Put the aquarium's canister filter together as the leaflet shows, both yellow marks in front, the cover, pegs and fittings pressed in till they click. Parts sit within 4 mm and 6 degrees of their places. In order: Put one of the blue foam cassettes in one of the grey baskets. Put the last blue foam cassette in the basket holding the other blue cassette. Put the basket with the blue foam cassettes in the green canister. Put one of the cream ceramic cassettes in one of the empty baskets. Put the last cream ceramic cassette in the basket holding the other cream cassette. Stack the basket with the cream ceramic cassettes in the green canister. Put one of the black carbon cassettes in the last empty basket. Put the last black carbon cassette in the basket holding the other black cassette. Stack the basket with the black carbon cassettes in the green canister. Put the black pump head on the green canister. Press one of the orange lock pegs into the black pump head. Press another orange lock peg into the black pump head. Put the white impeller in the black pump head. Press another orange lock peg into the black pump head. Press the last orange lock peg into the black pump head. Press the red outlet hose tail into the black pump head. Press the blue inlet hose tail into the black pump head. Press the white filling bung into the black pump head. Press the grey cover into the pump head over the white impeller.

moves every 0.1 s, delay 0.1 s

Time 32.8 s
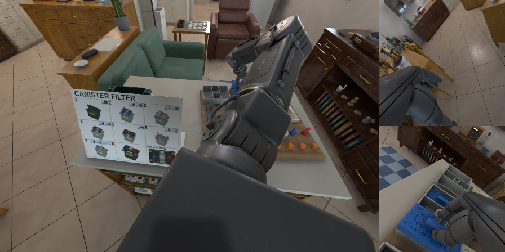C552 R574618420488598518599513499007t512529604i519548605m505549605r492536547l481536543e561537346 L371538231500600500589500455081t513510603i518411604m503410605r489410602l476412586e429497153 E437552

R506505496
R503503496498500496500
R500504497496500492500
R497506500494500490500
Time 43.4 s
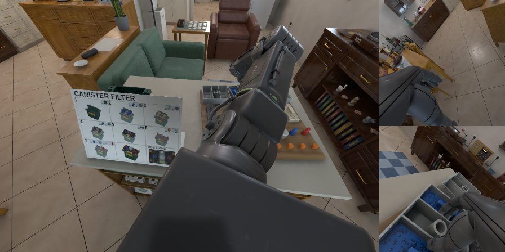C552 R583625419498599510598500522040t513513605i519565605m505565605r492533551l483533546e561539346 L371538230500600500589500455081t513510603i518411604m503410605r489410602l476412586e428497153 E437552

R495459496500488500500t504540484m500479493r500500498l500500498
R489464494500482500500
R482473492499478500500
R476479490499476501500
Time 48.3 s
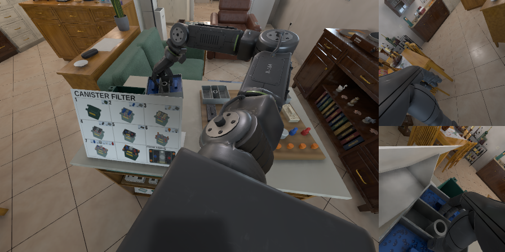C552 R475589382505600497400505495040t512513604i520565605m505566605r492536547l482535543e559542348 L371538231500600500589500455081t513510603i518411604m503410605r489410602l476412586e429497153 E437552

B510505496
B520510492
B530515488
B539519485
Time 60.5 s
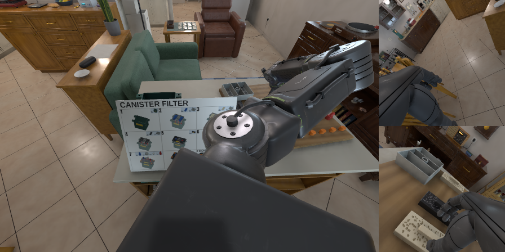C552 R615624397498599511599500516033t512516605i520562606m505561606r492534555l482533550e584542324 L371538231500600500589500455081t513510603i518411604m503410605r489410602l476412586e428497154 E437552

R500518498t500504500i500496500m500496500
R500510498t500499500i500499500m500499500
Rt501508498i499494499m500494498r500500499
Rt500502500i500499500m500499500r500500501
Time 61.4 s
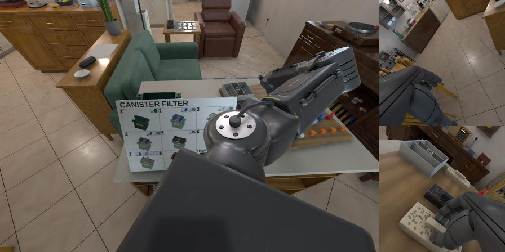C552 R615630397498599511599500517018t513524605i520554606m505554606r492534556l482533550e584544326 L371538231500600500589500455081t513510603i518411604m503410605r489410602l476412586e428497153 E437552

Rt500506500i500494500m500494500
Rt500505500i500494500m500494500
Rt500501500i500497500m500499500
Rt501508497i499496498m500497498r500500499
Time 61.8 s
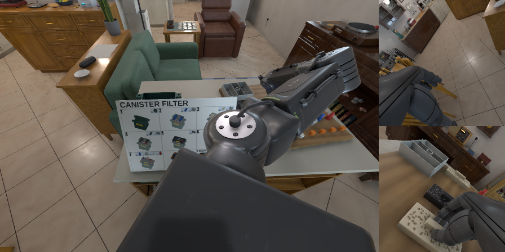C552 R615630397498599511599500517010t513527605i520549606m505550606r492534556l482533550e584544326 L371538231500600500589500455081t513510603i518411604m503410605r489410602l476412586e428497154 E437552

Rt502516494i498494497m500494496r500500497l500500498
Rt502520492i498492496m500492495l501500498
R500495499t502518493
R500488499i499491497m499491496r500500498l501500498
R499478500500501500500r500500498
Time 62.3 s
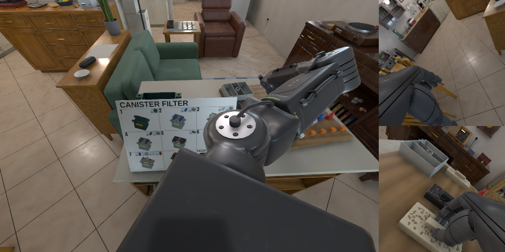C552 R615630397498599511599500517007t513530604i520549605m506549605r492533553l483533548e584543325 L371538231500600500589500455081t513510603i518411604m503410605r489410602l476412586e428497153 E437552

R496468502500502501500r500500498l500500498
R486463508501504502500
R472465518502505504500r500500498l500500498
R459472526502505504500
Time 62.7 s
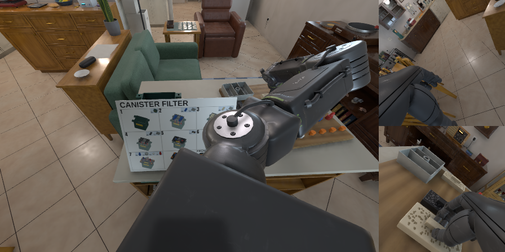C552 R612619399497599511599501514007t513530604i520549605m505549605r492533551l482533546e584539324 L371538231500600500589500455081t513510603i518411604m503410605r489410602l476412586e428497154 E437552

R452478532503506505500
R450482534503506504500r500501498l500501499
R448485534503506505500
R450486533503506504500
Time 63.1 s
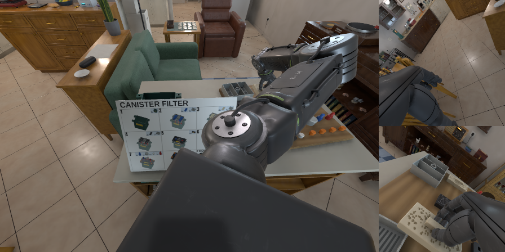C552 R596612410493599514600506507007t513530604i520549605m505549605r492534549l482534544e578539332 L371538231500600500589500455081t513510603i518411604m503410605r489410602l476412586e428497153 E437552

R453487531503506504500e473507527
R459489526503505503500e473502525
R467492521502504503500r499501499l500501499e476502520
R478494514
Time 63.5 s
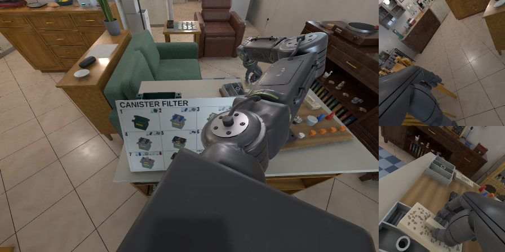C552 R581608421490598518599510501007t513530604i520549605m505549605r492534548l482534544e569541341 L371538231500600500589500455081t513510603i518411604m503410605r489410602l476412586e428497153 E437552

hold
R496498501
Rt501517493r500501499
R500498498501500500500
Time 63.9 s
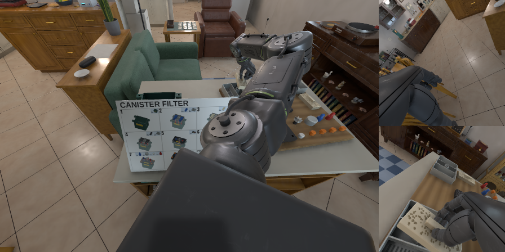C552 R576607423489598518599511499007t513530604i520549605m505549605r491535547l482535543e567541342 L371538230500600500589500455081t513510603i518411604m503410605r489410602l476412586e429497153 E437552

R500498499
hold
hold
hold
B498499500
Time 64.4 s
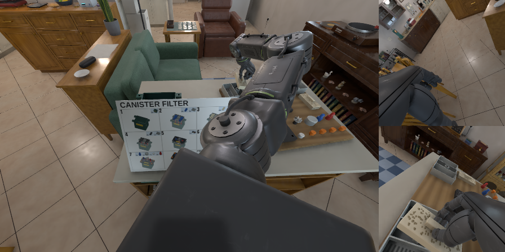C552 R576607424489598519599511499007t512530604i520549605m505549605r491536547l482535543e567541342 L371538231500600500589500455081t513510603i518411604m503410605r489410602l476412586e429497153 E437552

B493496502
B485492504
B476488506
B468484508
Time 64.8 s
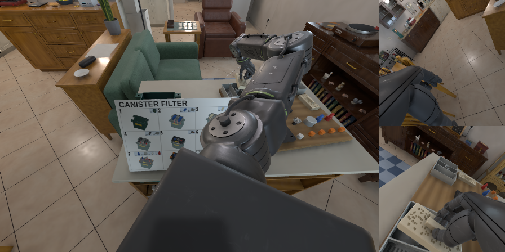C552 R577607424489598519599511499007t512530604i520549605m505549605r491536547l482535543e570541342 L372539230500600500589499454081t513510603i518411604m503410605r489410602l476412586e432497153 E437552

B461481510
B455478511
B450475512
B446472513
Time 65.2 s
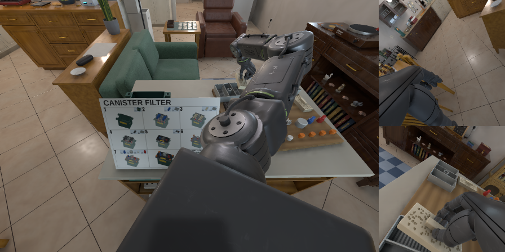C552 R577607424489598519599511499007t512530604i520549605m505549605r491536547l482535543e570541343 L372538230500600500589500455081t513510603i518411604m503410605r489410602l476412586e433497153 E437552

B443470514
B440469515
B439468516
B439468516
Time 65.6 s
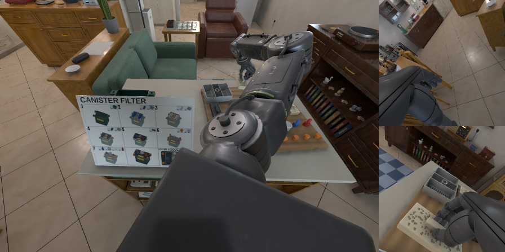C552 R576607424489598519599511499007t512530604i520549605m505549605r491536547l482535543e570541343 L371538231500600500589500455081t513510603i518411604m503410605r489410602l476412586e433497153 E437552

Rt502517494i498490496 B440469515
B442471514
B445472514
B449474513
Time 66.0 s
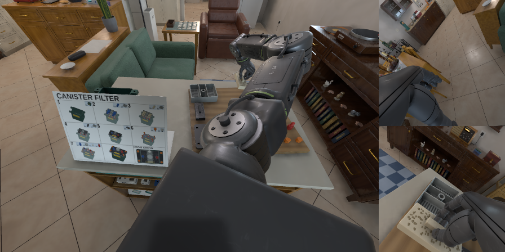C552 R576607424489598519599512500007t512529604i520549605m505549605r491536547l482535543e569541343 L371538231500600500589500455081t513510603i518411604m503410605r489410602l476412586e432497153 E437552

B455477511
B461480509
B468484508
B475488506
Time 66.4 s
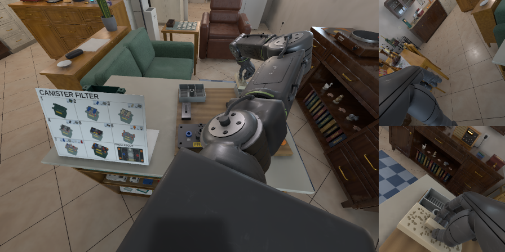C552 R576607424489598519599512500007t512529604i520549605m505549605r491536547l482535543e567541342 L371538230500600500589500455081t513510603i518411604m503410605r489410602l476412586e429497153 E437552

B483492504
B492495502
hold
hold
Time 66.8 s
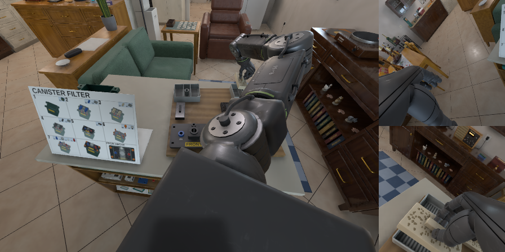C552 R576607424489597519599512500007t512529604i520549605m505549605r491536547l482535543e566541342 L371538230500600500589500455081t513510603i518411604m503410605r489410602l476412586e427497153 E437552

hold
hold
hold
R502510498
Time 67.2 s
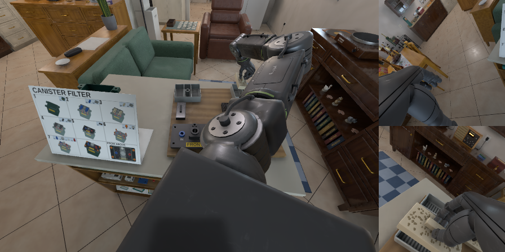C552 R576607424489598519599511500007t512529604i520549605m505549605r491536547l482535543e567541342 L371538230500600500589500455081t513510603i518411604m503410605r489410602l476412586e429497153 E437552

R500520498500500501500
R499527498
R499526498500501501500
R500520498
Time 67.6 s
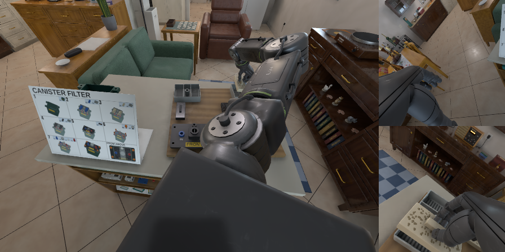C552 R576614423488597519599512499007t512529604i520549605m505549605r491536547l482535543e565544344 L371538231500600500589500455081t513510603i518411604m503410605r489410602l476412586e429497153 E437552

R501514498
R503508496
R504504494
R502503495498500496500
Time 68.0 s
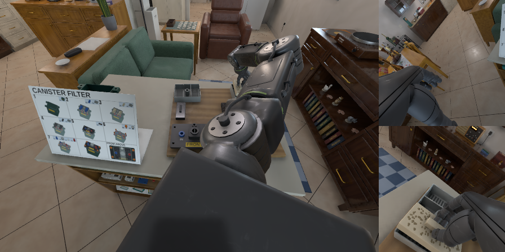C552 R576620423488597519599513499007t512529604i520549605m505549605r491536547l482535543e564545344 L371538230500600500589500455081t513510603i518411604m503410605r489410602l476412586e428497153 E437552

R499503498496500493500
R497505501494500490500
R496508502493500489500
R497512501495500492500
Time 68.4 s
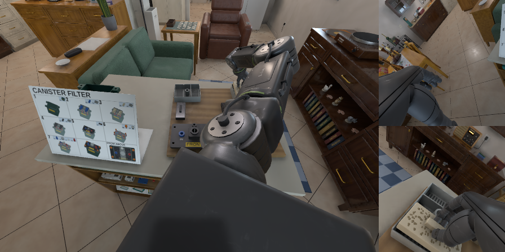C552 R576621423496599514600505498007t512529604i520549605m505549605r491536547l482535543e560548348 L371538231500600500589500455081t513510603i518411604m503410605r489410602l476412586e428497153 E437552

R498515500
R500516498
R501514498
R501510498
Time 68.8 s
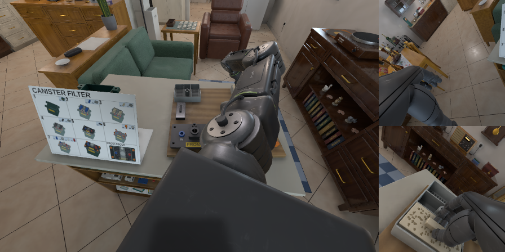C552 R576627423501599511600499498007t512529604i520549605m505549605r491536547l482535543e556551350 L371538230500600500589500455081t513510603i518411604m503410605r489410602l476412586e429497153 E437552

R500506499
hold
hold
hold
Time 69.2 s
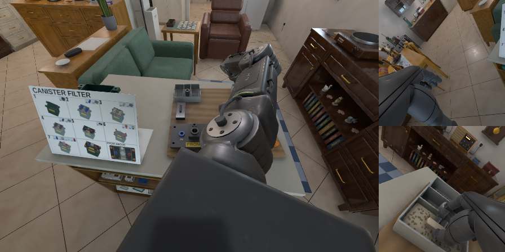C552 R576629423501599511600499498007t512529604i520549605m505549605r491536547l482535543e555552350 L371538231500600500589500455081t513510603i518411604m503410605r489410602l476412586e429497153 E437552

Rt502514495i499493497m500494497
R500498499t501505499i500498499m500498499
R500492499t500499500i500501500m500501500
R501484498i500501500m500501500
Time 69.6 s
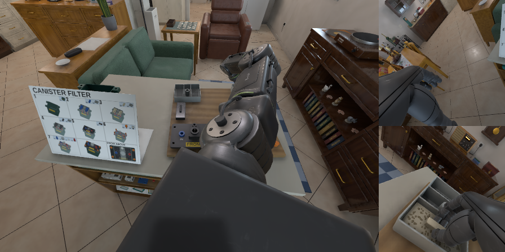C552 R576628423501599511600499498009t512528605i520550605m505550605r491536547l482535543e555552350 L371538231500600500589500455081t513510603i518411604m503410605r489410602l476412586e429497153 E437552

R504474492501499500500t500498500i500502500m500502500
R509467484502499500500t500498500i500502500m500502500
R519471469503500500500t500495500i500505500m500505500r500498502l500499501
R527480455504500501500r500498505l500498504e545465464
